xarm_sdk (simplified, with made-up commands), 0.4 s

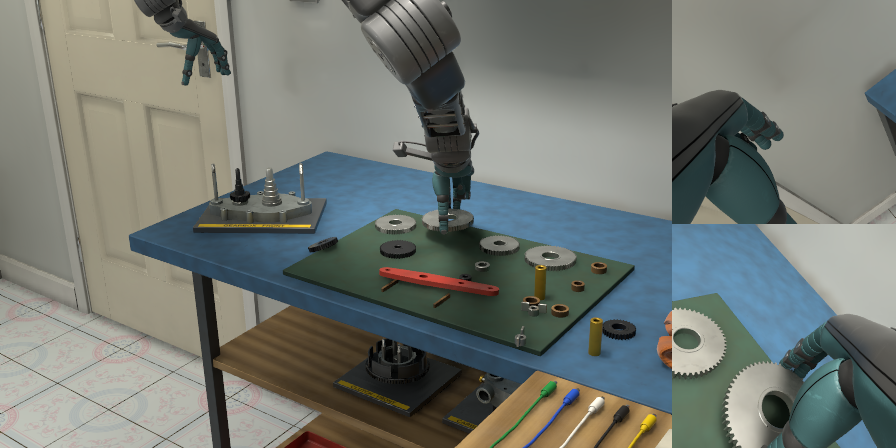R 392 -228 851, 1 1 -100, 77 64 1, 85, tips 15 -3 125, 23 97 127, 6 96 125, -10 40 60. L 299 491 1012, 1 0 -100, -99 -17 -1, 96, tips 15 12 123, 21 -106 124, 4 -106 125, -13 -107 122. Base. Camera -648 -1366 1473, 53 76 -38, 81 -59 -5
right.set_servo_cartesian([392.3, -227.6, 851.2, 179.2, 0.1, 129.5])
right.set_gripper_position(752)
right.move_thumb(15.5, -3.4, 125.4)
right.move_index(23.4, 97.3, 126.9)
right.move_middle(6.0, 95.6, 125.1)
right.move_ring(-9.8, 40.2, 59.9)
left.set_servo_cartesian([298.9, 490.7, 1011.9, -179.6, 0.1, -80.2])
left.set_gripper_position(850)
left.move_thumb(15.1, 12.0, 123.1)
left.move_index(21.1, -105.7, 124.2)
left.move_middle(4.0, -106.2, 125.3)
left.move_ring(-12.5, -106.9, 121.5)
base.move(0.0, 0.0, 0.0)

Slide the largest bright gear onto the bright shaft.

right.set_servo_cartesian([345.8, -145.7, 918.2, 178.8, 0.1, 131.7])
right.set_gripper_position(619)
right.move_thumb(14.4, 20.5, 127.4)
right.move_index(23.1, 89.6, 128.8)
right.move_middle(6.2, 78.6, 124.1)
right.move_ring(-9.8, 41.3, 56.9)
left.set_servo_cartesian([299.2, 490.8, 1012.0, -179.6, 0.2, -80.2])
base.move(-0.1, 0.1, 0.0)
